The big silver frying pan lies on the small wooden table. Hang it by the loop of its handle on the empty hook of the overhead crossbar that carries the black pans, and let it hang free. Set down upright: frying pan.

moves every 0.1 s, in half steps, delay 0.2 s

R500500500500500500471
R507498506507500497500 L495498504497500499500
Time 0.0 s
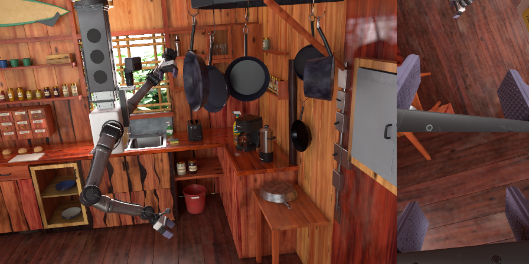C518 R444777660573568498498499400094e342705642 L445575786488578439410518540094e411584870

R515492516519498493500 L490496513493500499500
R524488529534498489500 L483494522488498498500
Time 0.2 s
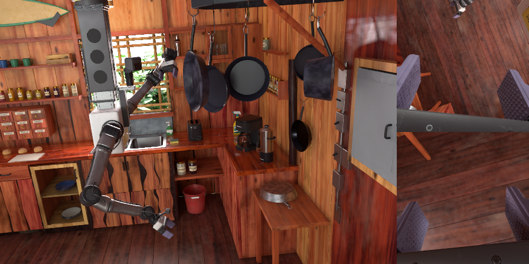C518 R444777660573568498498499400094e342705642 L445575786488578439410518540094e411584870

R530484538548498485500 L474490527484496498500
R531480546567500484500 L462486534478496494500
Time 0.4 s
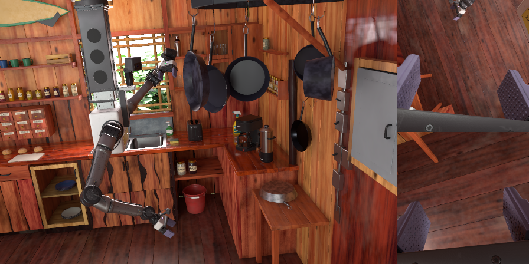C518 R446776662575566505499508400084e343705642 L443574788489576436410519539094e410585872

R531472550582502485500 L454482540475496491500
R526470548591504490500 L446478539472494490500
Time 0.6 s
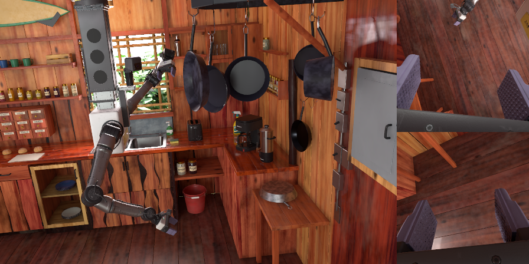C518 R449775666579560517501526404066e345704641 L440573791491572431410523536094e408587876

R519470542593506495500 L443474536473494487500
R511470534593506502500 L440472533473492485500e444524559
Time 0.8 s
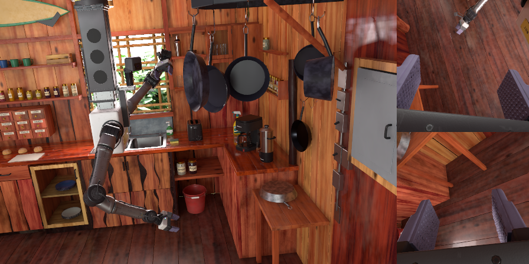C518 R453772672582548533502554416065e349703639 L435571795495566425410530532094e404590883

R507470529595506505500 L438470527474492484500e443520553
R505472524594506508500 L438470523476492484500e445520546
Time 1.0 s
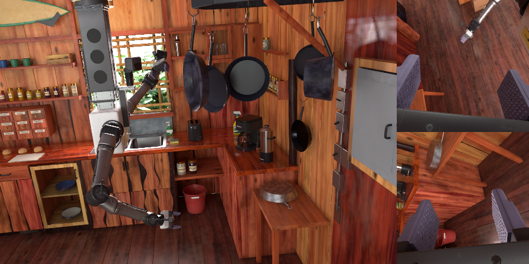C518 R454769676583534544501579439065e354701637 L429569799500558419411537527094e400593890

R502474521592504511500 L436468519477494481500e449520540
R500474517593502512500 L435468515477494479500e451518534
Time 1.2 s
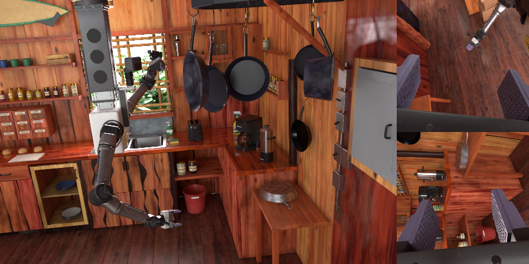C518 R455766679583519552497595468065e359701636 L423565801505550414413544520094e393595895

R501474513594500514500 L434466511477494479500e454516529
R502474510594498514500 L435468509478496478500e457514526
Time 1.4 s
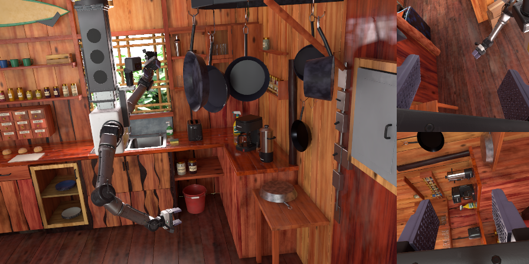C518 R455763680584505555493600501065e362702637 L416562803511542410416552514094e388597900

R501476508593494512500 L434466507480498478500e459510521
R501476508592492511500 L432466503480498476500
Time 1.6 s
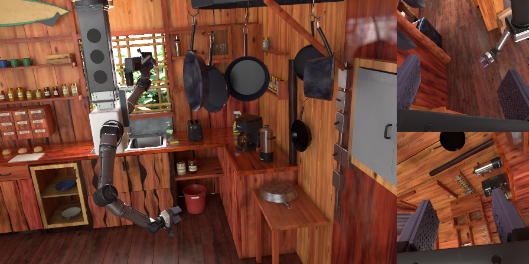C518 R455761682584491554488593534065e364704639 L409559804516534407420559508094e383599903

R500478506592488511500 L432468503481498475500
R502478506592486509500 L432468501481500475500
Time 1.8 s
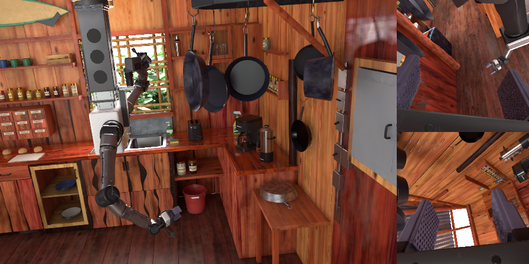C518 R455758682583477551484577562065e366706641 L403555805519526405425566503094e379600905

R504480505593484506500e519530536 L431468500484502476500
R507480506594482503500e520530539 L430468498484504476500
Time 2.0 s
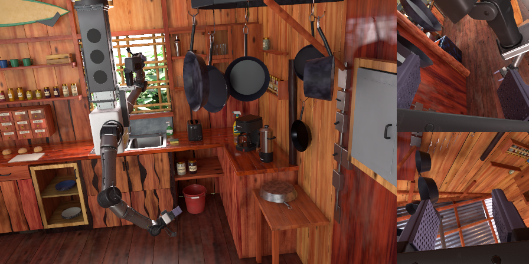C518 R455756683582464545478552582065e367709644 L396552805522518404431572498094e375601907

R507480506592480500500e519530542 L430470498486504475500
R507482508591478496500 L429472496485506474500
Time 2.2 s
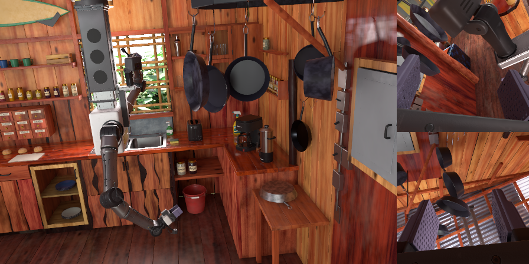C518 R456754683581452535472522593065e369712648 L388549805522510403437578494094e372601908

R510484509591476492500 L428472497485506474500
R512484508590476488500 L428472497486508475500
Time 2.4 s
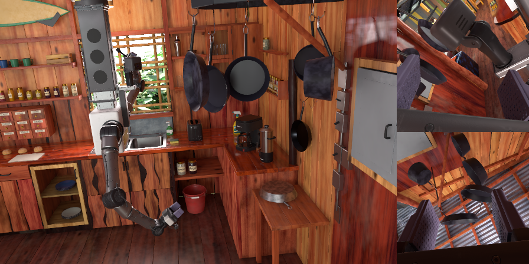C518 R456752684578442524465491593065e371715652 L381546805522503402444583491094e370601908

R512484508590476483500 L426474497488510475500
R513484510588478478500 L425478495490510474500e484492498
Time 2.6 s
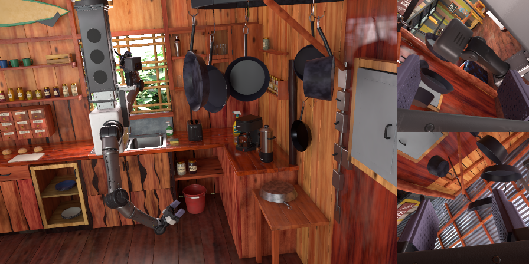C518 R458750685575434510457464582065e373719657 L374543804519496402452587487094e368601909

R515486511588480473500 L425478495490510474500e484490498
R518488512587482470500 L425478495490512476500e490490497
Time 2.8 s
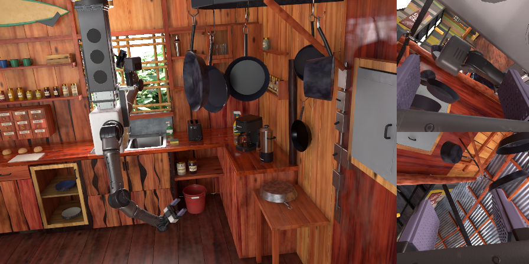C518 R459748686570429494448443563065e374722663 L366540804515490402460590485094e367601909

R518492512587484465500 L425480495492512475500
R519494514586488461500 L425482495492512475500
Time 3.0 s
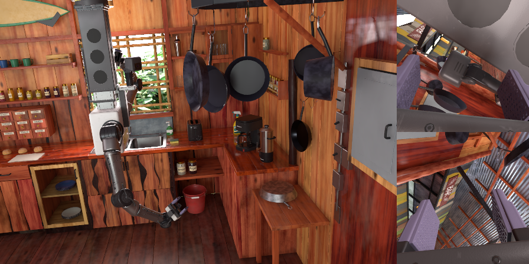C518 R460747687564427476438433540065e376725669 L358538804511486402468593483094e365600909

R517496517585492460500e518522583 L423482496493514473500
R520498518583496459500e516518588 L423484496494516474500
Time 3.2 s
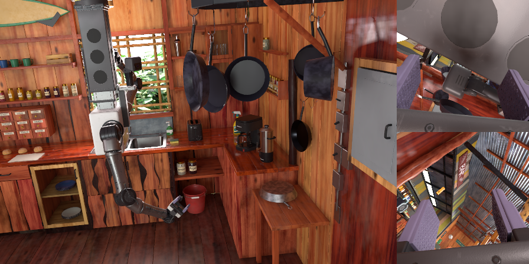C518 R462746688556429457427433515065e379727676 L350536803505483402475595482094e364598908

R521502520584500456500e511518599 L423484496494516474500
R520504522584506456500e515512597 L422484494496516474500
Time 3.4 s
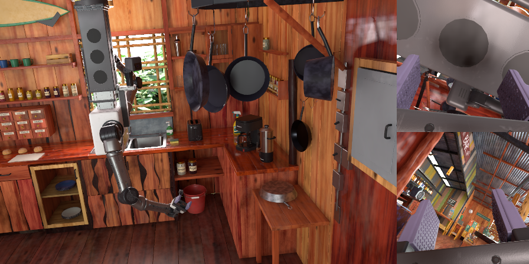C518 R464746690548438438418443494065e381729685 L342534803499480402484597481094e364597907

R519508527584512456500 L422484494498516473500
R522508528583516459500 L424482492498516473500
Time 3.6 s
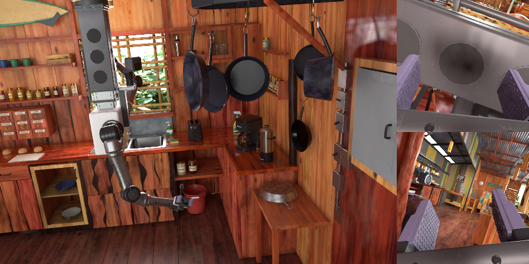C518 R466746692539452421410460480065e382731694 L335533802492479403491597479094e365594906

R521512532583520460500e518494600 L425482489498518473500
R520514535582524463500 L426480487500520474500
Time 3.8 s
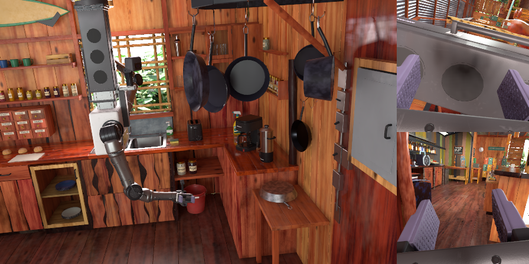C518 R468747694528472408405482476065e384732704 L326531802484479403500598479094e366591903

R521516541583526465500 L428478481504520473500
R525512542584526467500 L433478473506518472500
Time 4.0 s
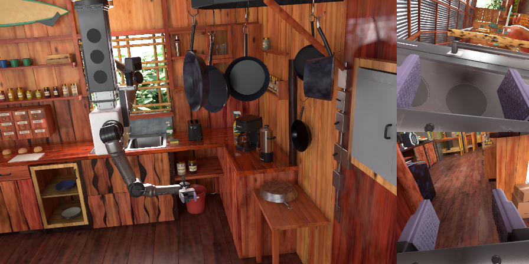C518 R470748698519497402402502481065e386731713 L319529800476481405508597478094e368586900

R524512544584526469500e527482547 L438476464508518471500
R524508544577524472500e530486520 L450478460509518475500
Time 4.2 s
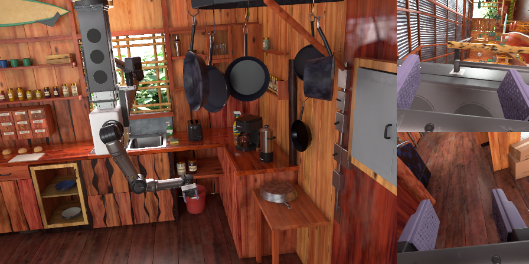C518 R472749701513517402402514490065e389729723 L313527799470484406514597479094e371580894

R522502534566522476500e526490505 L464482458511516478500
R518500529554518483500e519492503 L477486464509512484500
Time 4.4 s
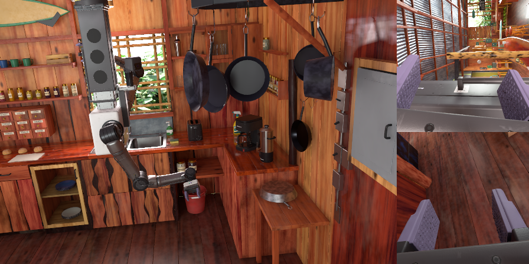C518 R475751707507550414405529509065e392727729 L305524794461492408524595481094e373573887

R513498523540512486500e512494502 L484490472508508488500
R508498514525506492500 L493496481503504492500
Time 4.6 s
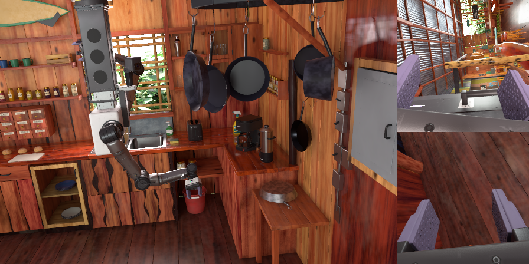C518 R478751710506568427408533523065e394726729 L302523790456498410530594484094e376567878

L497498493501502497500
R500502500502500499500
